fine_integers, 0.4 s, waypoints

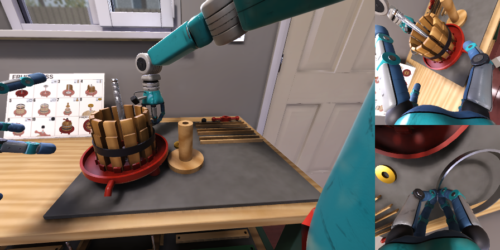R 607 -357 77, 0 1 -100, 88 -47 0, 1, tips 0 -7 122, 6 0 122, 0 7 122, -8 0 122. L 468 -32 187, 20 -82 -54, -97 -24 0, 120, tips 0 67 123, 96 0 108, 0 -66 123, -96 0 108. Base. Head -46 24. Camera 141 -66 298, 63 -66 -41, -72 -70 0
60680,-35670,7677,-26886,-16144,-30,51,0,-707,12178,616,0,12187,0,684,12243,-756,0,12228,46758,-3236,18674,18332,-14388,10079,12013,0,6709,12296,9640,0,10843,0,-6644,12332,-9640,0,10843,0,0,0,-8023,4188

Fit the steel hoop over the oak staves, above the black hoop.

60547,-35547,21753,-23929,-20224,-128,0,0,1947,9924,-3002,0,8484,0,-3126,8240,2849,0,8427,46774,-3306,19533,18245,-14350,10199,12034,0,6700,12301,9638,0,10858,0,-6681,12321,-9637,0,10858,-17,-2,3,-8014,4188
